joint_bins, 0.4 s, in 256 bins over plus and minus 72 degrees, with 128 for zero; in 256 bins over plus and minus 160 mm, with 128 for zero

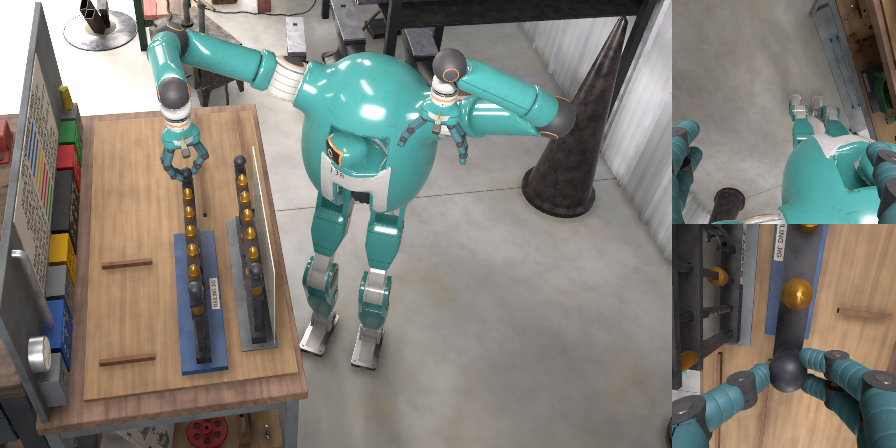R joints 123 93 -93 100 -64 97 -94, 416 -363 1148, 1 4 -100, 60 -80 -3, 20, tips 0 -17 144, 12 19 146, -12 20 146. L joints 132 80 -64 112 -42 113 -15, 276 208 1276, 0 0 -100, 0 -100 0, 126, tips 0 75 145, 12 -74 147, -12 -74 147. Torso joints 474. Base. Camera 1637 293 2446, -66 -15 -73, -28 96 6

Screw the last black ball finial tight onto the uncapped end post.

138 130 119 132 126 125 211 10 128 128 128 128 128 128 128 128 128 129 128 129 128 129 129 129 255 128 128 128 128 128 128 128 128 128 126 128 128 128
